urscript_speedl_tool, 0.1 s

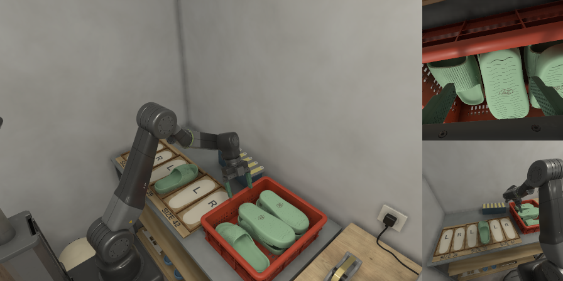R 98 854 865, 21 90 -38, 85 2 53, 98. Base. Camera 1034, -2 56 83, 100 3 0

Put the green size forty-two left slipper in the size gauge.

speedl(in_tool([-0.094, 0.054, 0.093, -0.03, -0.26, -0.41]), a=5)
rq_move(21)
set_base([0.000, 0.000, 0.00])
